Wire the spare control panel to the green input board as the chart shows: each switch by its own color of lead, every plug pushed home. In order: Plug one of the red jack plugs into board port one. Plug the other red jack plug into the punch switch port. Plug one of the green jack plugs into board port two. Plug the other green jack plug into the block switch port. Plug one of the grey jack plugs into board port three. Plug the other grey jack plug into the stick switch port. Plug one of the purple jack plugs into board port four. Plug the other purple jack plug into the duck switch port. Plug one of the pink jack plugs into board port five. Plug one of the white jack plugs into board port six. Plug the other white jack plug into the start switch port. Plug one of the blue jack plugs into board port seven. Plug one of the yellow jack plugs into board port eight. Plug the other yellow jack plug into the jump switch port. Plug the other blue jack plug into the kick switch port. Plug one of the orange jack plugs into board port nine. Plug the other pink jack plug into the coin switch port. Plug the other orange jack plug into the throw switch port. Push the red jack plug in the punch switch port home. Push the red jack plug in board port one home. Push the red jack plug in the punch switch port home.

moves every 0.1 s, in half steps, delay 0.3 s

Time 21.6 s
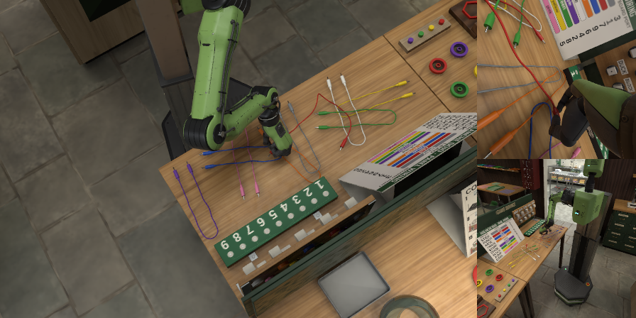C569 R502912417466591478579516441001t518535606i518558608m506546563r490544556e458821396

hold
hold
Rt499509495i502491495
hold
hold
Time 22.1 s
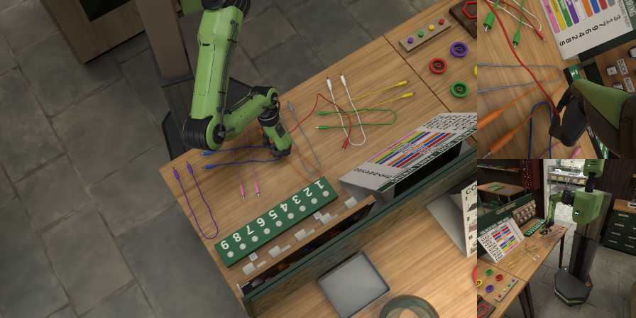C569 R502912417466591479579516441001t518535606i518558608m506546563r490544556e458821395

hold
hold
R504500506504498498500
R526506536519490491500
R551510571537480484500
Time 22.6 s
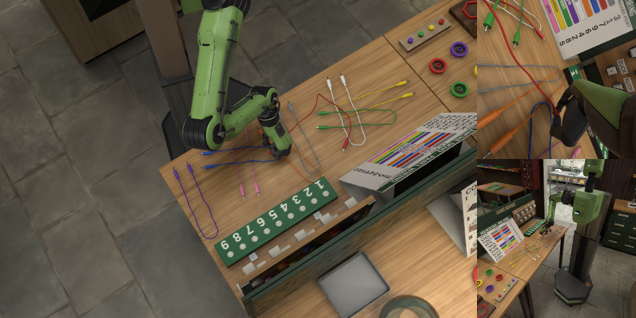C569 R502912417466591479579516441001t517535606i519558608m506546563r490544556e458821395

R560506588547476479500
R558500590551476479500t502510495i502489493
R554494591551478479500t502512494i502487492
R552490589551478479500t502514492i502486490
R547486581551478481500t502516491i501484489
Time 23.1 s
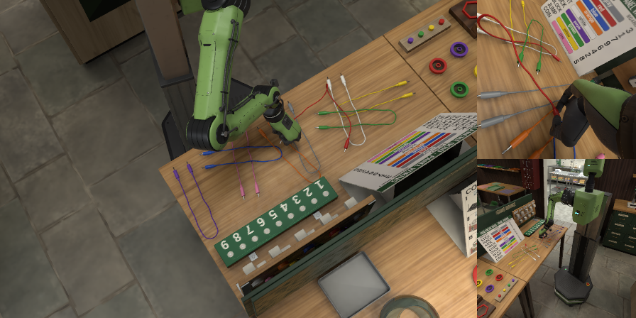C569 R514914435481598504590519461001t517535606i519558608m506546563r490544556e462820394

R545480571549478481500t502518489i501483487
R542480557547478483500t503519489i502482487
R539480542545482485500t503519488
R537484520541484485500
R536486500537486488500t503517490i503483488
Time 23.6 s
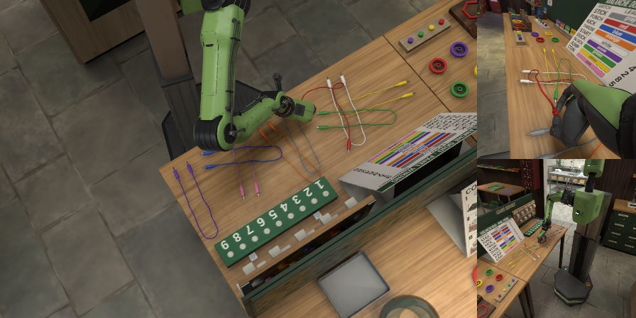C569 R527909456493590544598514487001t517536606i519558608m506546563r490544556e467819394

R537492476533488488500t503518489i503482487
R539494455529492490500t503514492i503486490
R540500429524496492500t502510494i502490493m500500499r500500499
R538502409518500493500t501509496i502492495
R533504394512504493500t501510495i502491495
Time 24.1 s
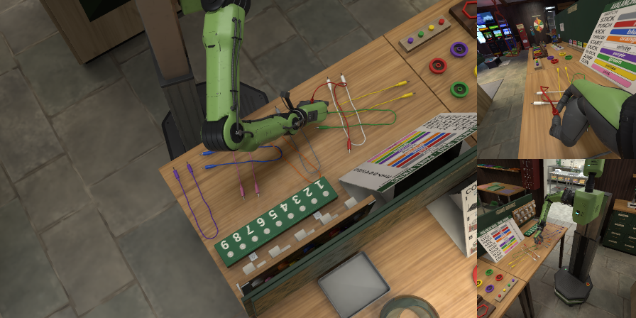C569 R536906456495573568600505502001t517535606i518557608m506546563r490544556e470820393

R529504384508508495500t501512493i502489493r500500501
R522504380504512496500t501514492i502487492m500499501
R514504381500514496500t501516490i503486490
R506502379496516498500t502518489i503484489
R502498380494518500500t503519488i503483488
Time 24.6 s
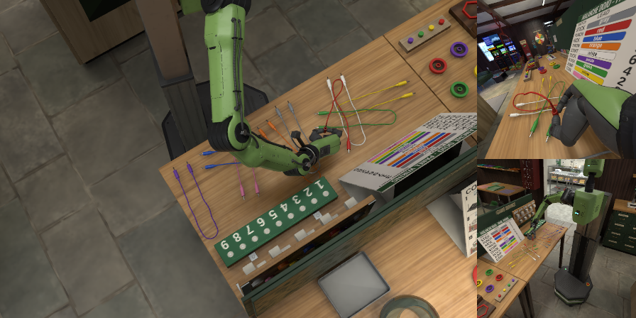C569 R545906429501564577600499500001t518535606i518557608m506546562r490544555e474822394

R496496380494518500500
R489494386494520498500t503521486i503481487
R484492403494518498500i504482488
R483492423494516500500t502515491i503486492r500499500
R489496457
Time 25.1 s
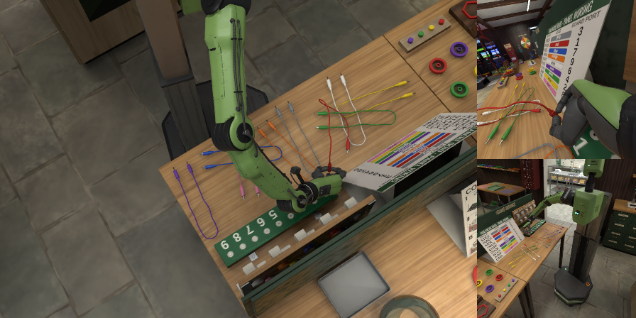C569 R546905396513567573599498485000t518540605i519552605m506545563r490544556e476824395

R505502518500496500500t499501502i499500503m500499512r500497510
Rt500501500i500500501m500499511r500497510
Rt501509495i501492496m500500506r500499505
Rt503517488i504484489m500500497r500501498
Rt503519486i503483487m500500497r500500497
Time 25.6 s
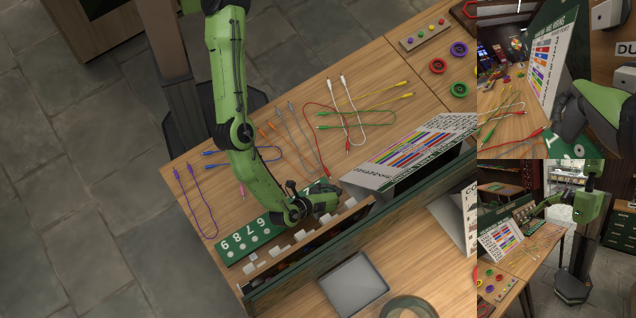C569 R544904387518569571598497479000t517540606i519552607m507543572r490540564e477826396

R498500500t504519487m500500497r500500497
Rt504519487m500500497r500500497
Ri504483487m500500497
Rm500500497r500501497
Rm500500497
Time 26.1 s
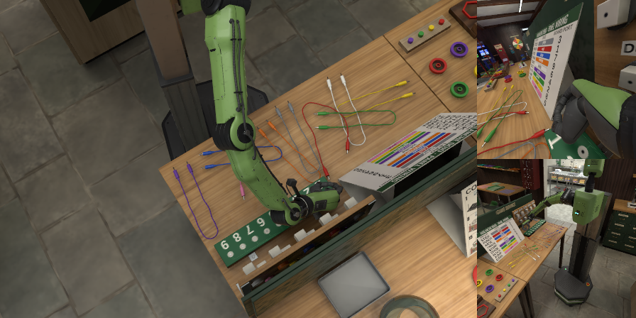C569 R544904387517569571598497479000t516542606i520551607m507543569r490541561e477826396

Rr500501498
Rm500501498r500501498
hold
Rr500501499
Rt504514491i503488491m500500502r500500502
